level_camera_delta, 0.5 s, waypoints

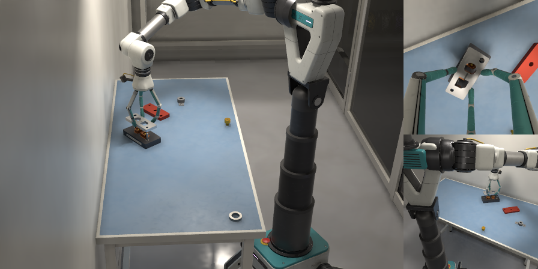R -216 1180 2050, -2 100 -1, 71 2 70, 62, tips 0 -45 199, 28 18 199, -28 18 199. Base. Camera 2113, 1 52 85, 100 -1 0

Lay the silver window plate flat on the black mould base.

R500508503501504498485t500523497i496484497m504484498 B500500500
